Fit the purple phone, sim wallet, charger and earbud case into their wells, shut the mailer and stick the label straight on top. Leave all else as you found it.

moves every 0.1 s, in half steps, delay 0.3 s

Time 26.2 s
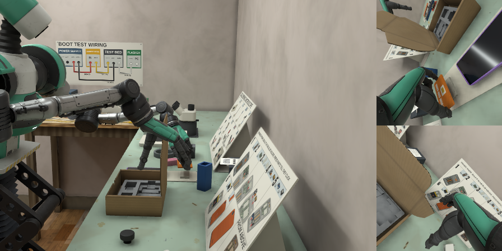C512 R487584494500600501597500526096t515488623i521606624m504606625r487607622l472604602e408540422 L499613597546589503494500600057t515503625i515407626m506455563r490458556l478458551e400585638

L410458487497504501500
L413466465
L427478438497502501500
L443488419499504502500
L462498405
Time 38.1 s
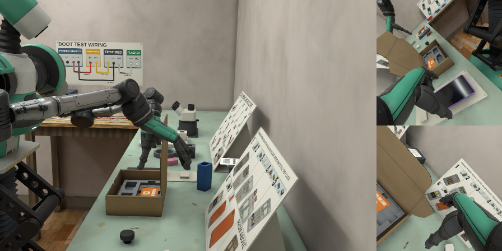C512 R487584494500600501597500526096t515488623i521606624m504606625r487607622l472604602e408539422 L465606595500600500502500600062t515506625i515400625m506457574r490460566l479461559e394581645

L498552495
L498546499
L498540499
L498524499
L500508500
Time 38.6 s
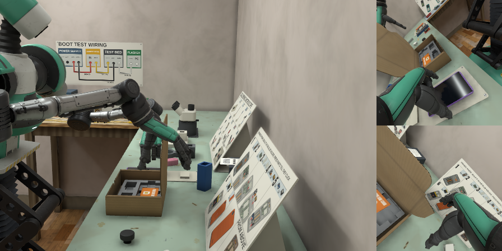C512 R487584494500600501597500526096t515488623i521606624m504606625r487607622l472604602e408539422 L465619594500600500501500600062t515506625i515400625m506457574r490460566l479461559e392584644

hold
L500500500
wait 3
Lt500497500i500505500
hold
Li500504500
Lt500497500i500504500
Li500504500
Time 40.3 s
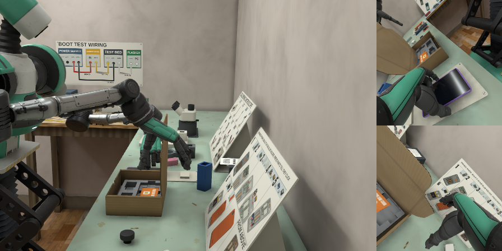C512 R487584494500600501597500526096t515488623i521606624m504606625r487607622l472604602e408539422 L465623594500600500501500600050t515499625i516411626m506457574r490460566l479461559e390586643

Lt500498500
Lt500496500i500507500
Lt500488500i500515500m500500497r500500497l500500498
Lt501481500i501521499
Li501518499m500500497r500500497l501500497
Lt501479499i501520499m500500497r500500497l501499497
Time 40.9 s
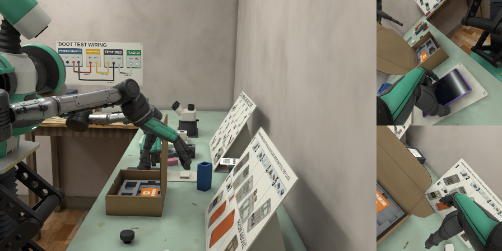C512 R487584494500600501597500526096t515488623i521606624m504606625r487607622l472604602e408539422 L465623594500600500501500600047t515496625i515412626m506457574r490460566l479461559e390586643

Li501520498m500500497
Lm500500497r500500497l500500498
Lm500500497r500499497l500500498
hold
Lm500500497r500499498l500499498
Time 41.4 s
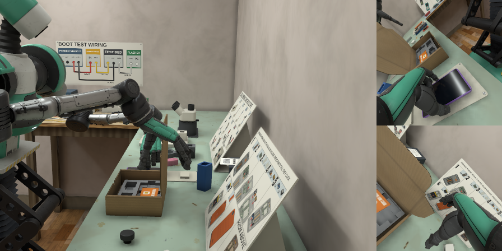C512 R487584494500600501597500526096t515488623i521606624m504606625r487607622l472604602e408539422 L465623594500600500501500600045t515495625i515414626m506456568r490460561l479460555e390586643

L499480497500496500500
L496446494503488499500m500499497r500499498l500499498
L492426488506478501500
L486428477510468502500
L481438463510464502500r499499499l500499499
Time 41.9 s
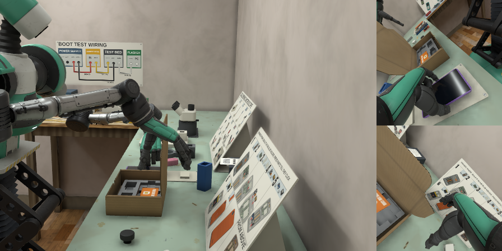C512 R487584494500600501597500526096t515488623i521606624m504606625r487607622l472604602e408539422 L464620593500600501499499600045t515495625i515414625m506456564r490459558l479459552e390585643

L480446456508462501500
L481452453507460503500
L483454449507460503500e518510484
L482458445506462502500
L484462441503462503500
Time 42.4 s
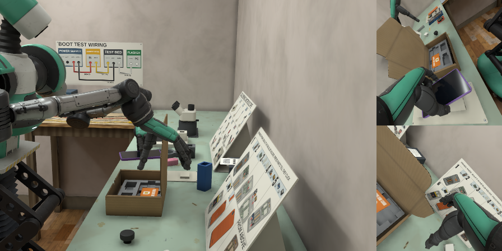C512 R487584494500600501597500526096t515488623i521606624m504606625r487607622l472604602e408539422 L460604586498600508469491595045t515495625i515414625m506455563r490458556l478458551e390583646

L489468439503460503500
L494472434501460503500
L498480434500460500500t500480499r500499500
L502486434498460499500
L507494433499462497500
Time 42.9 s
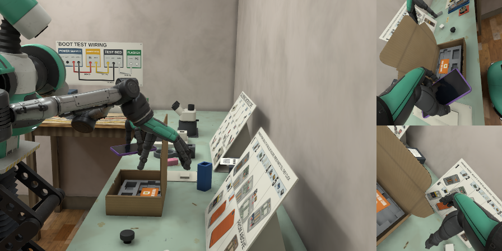C512 R487584494500600501597500526096t515488623i521606624m504606625r487607622l472604602e408539422 L456595571491599511438486577045t515495625i515414625m506455563r490458556l478458551e397586639

L511502435497462497500
L516512437498460495500
L519520441498460495500
L523526447497462492500
L524532454498462490500
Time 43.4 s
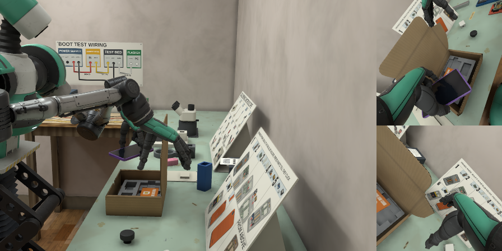C512 R487584494500600501597500526096t515488623i521606624m504606625r487607622l472604602e408539422 L458593554490599506415488551045t515495625i515414625m506455563r490457556l478458551e407589626

L524538460498462490500
L523544466498462490500
L521556476498466490500
L516572487499474491500
L511566496501484494500
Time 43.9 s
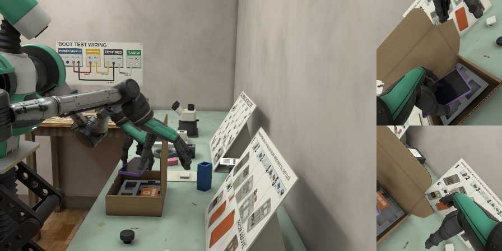C512 R487584494500600501597500526096t515488623i521606624m504606625r487607622l472604602e408539422 L464602541495600501402495518045t515495625i515414625m506455563r490457556l478458551e410593613

L504536500
hold
hold
hold
hold
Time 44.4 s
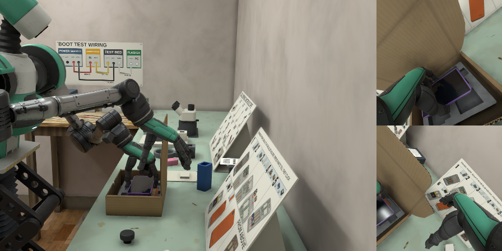C512 R487584494500600501597500526096t515488623i521606624m504606625r487607622l472604602e408539422 L468615538500600500400500501045t515495625i515414625m506455563r490457556l478458551e406597609

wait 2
L504506500505500509500
L511516500510500517500
L510516498509502515500
L505512498
L500504496
L498500495t499480499i502520499
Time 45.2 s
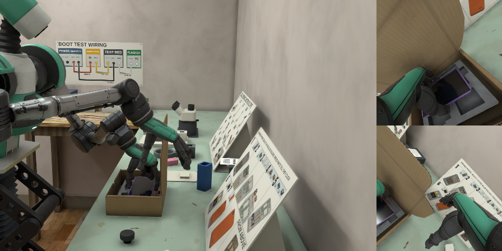C512 R487584494500600501597500526096t515488623i521606624m504606625r487607622l472604602e408539422 L469618538493600505400493501045t515495625i515414625m506455563r490457556l478458551e407596607

hold
hold
Lt502480499
L500500500
hold
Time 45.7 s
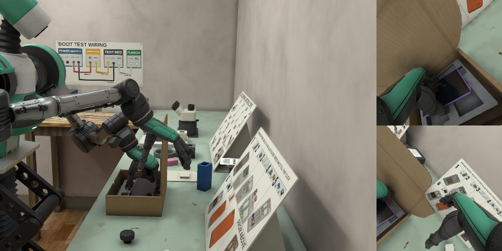C512 R487584494500600501597500526096t515488623i521606624m504606625r487607622l472604602e408539422 L469618537491599505400491502045t513495625i516414626m506455563r490457556l478458551e408596605

hold
Lt501490500i500510500
Lt500499500i499500500
Lt500501500i500499500
Lt500502500i500499500
L498496499499498491500i501499500
L496486500497498477500
L491480501495500465500
L490480502495500461500t501500500i500498500m500501504r500501504l500501503
L490484502496500459500t502500500i500497500m500502507
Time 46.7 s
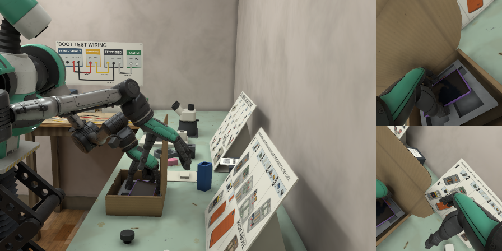C512 R487584494500600501597500526096t515488623i521606624m504606625r487607622l472604602e408539422 L469618537494600505400493502049t512497625i515411626m506455563r490457556l478458551e408596606

L488486502494498458500t502501500i499497500m500501509r500502507l501502506e475504537
L489490500495500467500r500500504l501501503
Lm500499504r500499503l500500503
Lr500500502l500500502
Lm500500502r500500502
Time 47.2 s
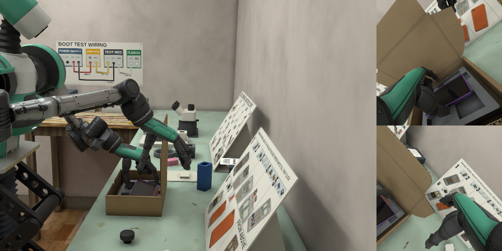C512 R487584494500600501597500526096t515488623i521606624m504606625r487607622l472604602e408540422 L468614537528596501404528500050t514498625i516408626m506457569r490458560l478459554e402598614

hold
L501500503t500496500i500504500r500501502l501501502
L503500503t500491500i500510500
L506502502t500490500i500510500
L508502501t500501500i500499500
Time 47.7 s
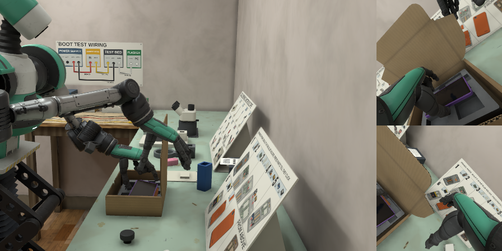C512 R487584494500600501597500526096t515488623i521606624m504606625r487607622l472604602e408540422 L468613537534594499406534500051t515498625i515408626m506457574r490458564l478460558e400598616

L508502501t501492500i501506500m500500498r500500499l500500499
L506502501t501490499i501509499m500500497r500500497l500500497
L504502500t501489499m500500497
L504502500t500490499i500509499m500500497r500500497l501500497
L507500499t499504500i499496500m500500503r500500502l500500502
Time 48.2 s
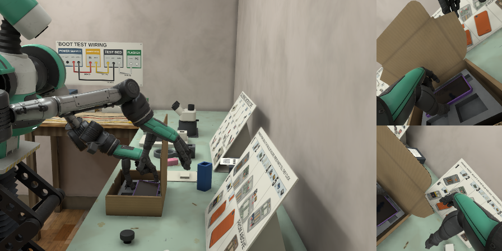C512 R487584494500600501597500526096t515488623i521606624m504606625r487607622l472604602e408540422 L469614538534594500406534500037t515490625i515417626m506457573r490459565l479461559e401598616

L511500500r500500502l500500502
L511500500
Lr500500502l500500501
L500498500
Lr500500501
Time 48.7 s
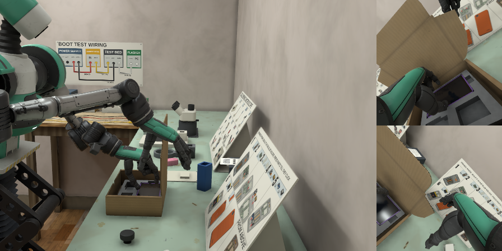C512 R487584494500600501597500526096t515488623i521606624m504606625r487607622l472604602e408540422 L471614538534594500406534500031t515485624i515421625m506457574r490460565l478461558e401597616

hold
hold
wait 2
L493466501
L487438501
L487450499
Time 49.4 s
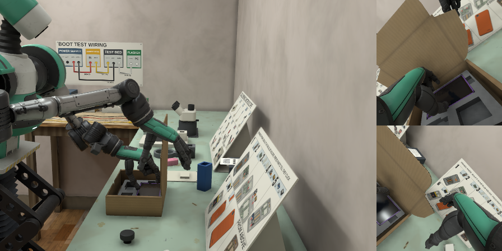C512 R487584494500600501597500526096t515488623i521606624m504606625r487607622l472604602e408540422 L472614538534594500406534500033t515487624i515420625m506457575r490460566l478461559e402597616

L494482499
hold
hold
L500500500
Lt500503501i501496501m500500504
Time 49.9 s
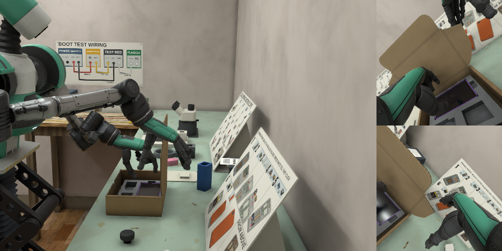C512 R487584494500600501597500526096t515488623i521606624m504606625r487607622l472604602e408540422 L470605538534594499406534500033t515487624i515420625m506457575r490460566l478461559e403597614

Lt500511501i503489501m499497520
Lt501515501i505480500m498475542
Lt501518499i506480499m500451544
Lt500515498i506488499m501442529
Lt500511498i504494499m502460509
Li503495498m501480500
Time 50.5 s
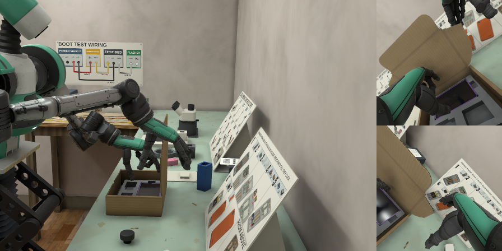C512 R487584494500600501597500526096t515488623i521606624m504606625r487607622l472604602e408540422 L470605538534594500406534500059t515499625i519404626m505446607r490460566l478461559e403597614

hold
hold
Li500497499m500497500
Li500497499m500497500
hold
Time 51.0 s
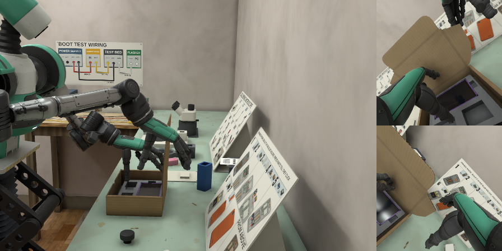C512 R487584494500600501597500526096t515488623i521606624m504606625r487607622l472604602e408540422 L470605538534594500406534500096t515512623i524397625m506395625r490460566l478461559e403597614

hold
Lm500498499
hold
hold
Lm500498499
hold
hold
Lm500498500
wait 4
L494474508501510509500t500490501i500505500m500505500e513488514
L486446518502524516500t500485501i500511500m500511500
L479432528502530520500t500485501i500511500m500513500
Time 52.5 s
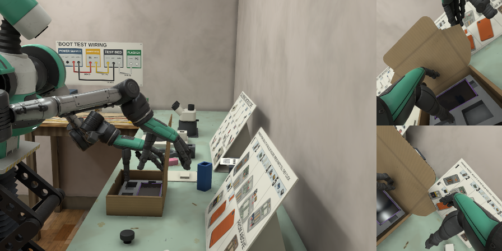C512 R487584494500600501597500526096t515488623i521606624m504606625r487607622l472604602e408540422 L470605538534594500406534500096t515512623i524395625m506393625r490460566l478461559e403597614

L474436535502532520500t499487500i500507499m500512500
L475436544505532519500t500488500i500507499m500512500
L476438551507532520500t500493500i500512500m500512500
L478440560507530520500t500498500i500501500m500503500
L483446569507530520500t500493500i500501500m500502500r500500499
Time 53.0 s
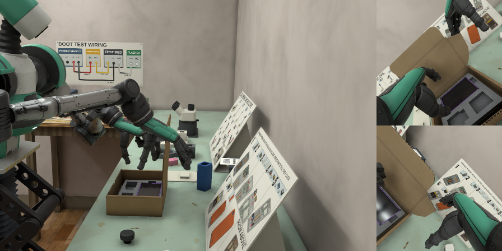C512 R487584494500600501597500526096t515488623i521606624m504606625r487607622l472604602e408540422 L465594543521598496404522519074t515496624i524408625m506406625r490460566l478461559e407592621

L489454582507532518500t500499500i500502500m500502500r500501500
L495464592508532517500t500497500i500503500m500503500r500500499
L505478600509530515500t500491499i500507500m500507499r500500498l501499498
L512492603508530512500t500501500i500503500m500503500r500499500l501500500
L519504602507528509500t500495500i500504500m500503500
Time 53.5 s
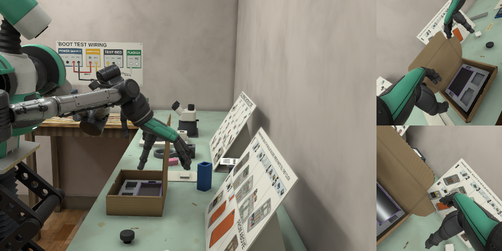C512 R487584494500600501597500526096t515488623i521606624m504606625r487607622l472604602e408540422 L460579559504600498412504546055t515486624i524415625m506416625r490460566l478461559e408585632

L526516601508526508500t500505501i500499500m500499501r500500502
L532526599506524507500i500499500l500500501
L534534593503522503500t500504500i500499500
L536540589502520501500
L539546586501520498500
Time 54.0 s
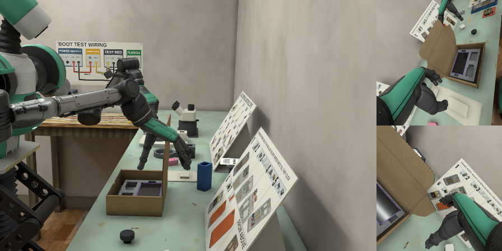C512 R487584494500600501597500526096t515488623i521606624m504606625r487607622l472604602e408540422 L463578586495600506427492568047t515482624i524420625m506421625r490459566l479461559e400578645

L541550583499518497500
L541552581497516497500
L543556577495514496500
L545560574493514495500
L545564567493512495500
